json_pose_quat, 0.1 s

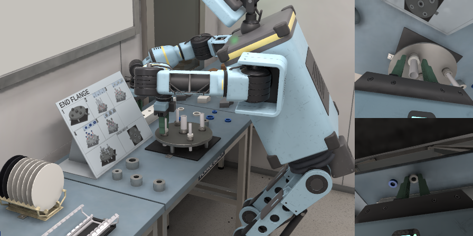R 649 -297 14, 0 1 -100, -17 -98 -1, 22. L 436 4 82, 0 0 -100, -1 -100 0, 41. Base. Camera -121 1867 908, 24 -90 -37, -97 -26 -1
{"right": {"position": [0.649, -0.297, 0.014], "rotation": [0.006, -0.996, 0.087, -0.001], "gripper": 0.022}, "left": {"position": [0.436, 0.004, 0.082], "rotation": [0.002, -1.000, 0.004, 0.001], "gripper": 0.041}, "base": [0.000, 0.000, 0.000]}

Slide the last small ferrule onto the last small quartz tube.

{"right": {"position": [0.649, -0.296, 0.028], "gripper": 0.016}, "left": {"position": [0.436, 0.004, 0.096]}}
